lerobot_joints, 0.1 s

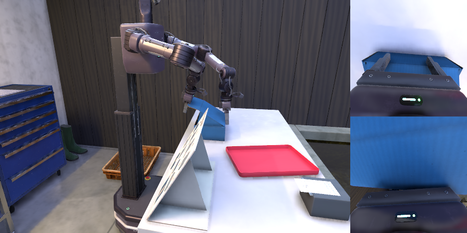R joints 77 25 -105 111 -65 -2 -7, 289 -5 940, -26 19 -95, -2 -98 -19, 28. L joints 75 7 -103 60 -66 -10 -35, 544 26 881, 9 0 -100, 3 -100 0, 100. Torso joints 850. Base. Camera 574 -1330 1342, -25 92 -31, 97 25 -2
{"right_j1.pos": 77.3, "right_j2.pos": 25.1, "right_j3.pos": -104.7, "right_j4.pos": 111.4, "right_j5.pos": -65.4, "right_j6.pos": -2.0, "right_j7.pos": -6.6, "right_grip.pos": 25, "left_j1.pos": 74.7, "left_j2.pos": 6.9, "left_j3.pos": -103.4, "left_j4.pos": 59.7, "left_j5.pos": -66.1, "left_j6.pos": -10.1, "left_j7.pos": -35.0, "left_grip.pos": 91, "t1.pos": 850.1, "forward.pos": 0.0, "left.pos": 0.0, "turn_left.pos": 0.0}

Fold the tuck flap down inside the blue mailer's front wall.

{"right_j1.pos": 75.3, "right_j2.pos": 24.7, "right_j3.pos": -106.0, "right_j4.pos": 105.5, "right_j5.pos": -63.5, "right_j6.pos": -0.4, "right_j7.pos": -11.7, "right_grip.pos": 26, "left_j1.pos": 74.6, "left_j2.pos": 6.8, "left_j3.pos": -103.5, "left_j4.pos": 59.8, "left_j5.pos": -66.3, "left_j6.pos": -9.7, "left_j7.pos": -35.2, "left_grip.pos": 91, "t1.pos": 849.8, "forward.pos": 0.1, "left.pos": 0.0, "turn_left.pos": 0.0}
